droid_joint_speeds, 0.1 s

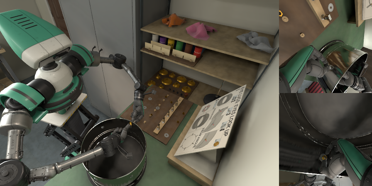R joints 76 57 -88 105 128 -49 133, 447 -33 115, 15 99 -1, -28 4 -96, 10, tips 18 29 106, 18 65 108, 6 43 72, -10 40 62, -22 39 56. L joints 57 51 -67 102 111 -48 99, 460 11 114, -16 -99 1, -37 7 92, 0, tips 15 -39 123, 16 -53 125, 7 -45 62, -10 -43 56, -22 -42 51. Torso joints 345. Base. Camera 660 -491 833, -23 70 -68, 95 31 0

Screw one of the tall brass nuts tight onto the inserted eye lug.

[-0.02, 0.23, -0.13, 0.45, -0.85, 0.74, -0.21, 0.89, 0.000, 0.000, 0.000, 0.000, 0.000, 0.000, 0.000, 0.000, 0.000, 0.000, 0.000, 0.000, 0.000, 0.000, 0.000, 0.51, -0.49, -0.31, -0.88, 0.73, -1.24, 1.02, 1.00, 0.000, 0.000, 0.000, 0.000, 0.000, 0.000, 0.000, 0.000, 0.000, 0.000, 0.000, 0.000, 0.000, 0.000, 0.000, 0.005, 0.000, 0.000, 0.00]
